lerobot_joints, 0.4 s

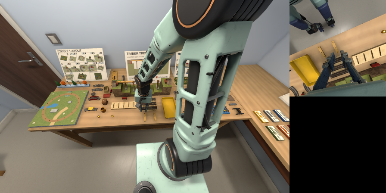R joints -5 18 17 135 -11 28 38, 341 118 102, 0 1 -100, 14 99 1, 24. Torso joints 429. Base. Camera -5 131 698, 61 -4 -79, -6 -100 0
{"j1.pos": -4.6, "j2.pos": 18.3, "j3.pos": 17.3, "j4.pos": 135.0, "j5.pos": -10.5, "j6.pos": 27.8, "j7.pos": 38.1, "grip.pos": 18, "t1.pos": 429.5, "forward.pos": 0.0, "left.pos": 0.0, "turn_left.pos": 0.0}

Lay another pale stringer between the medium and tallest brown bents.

{"j1.pos": -7.1, "j2.pos": 24.1, "j3.pos": 14.3, "j4.pos": 138.5, "j5.pos": -16.9, "j6.pos": 18.7, "j7.pos": 36.5, "grip.pos": 18, "t1.pos": 429.5, "forward.pos": 0.0, "left.pos": -0.1, "turn_left.pos": 0.0}
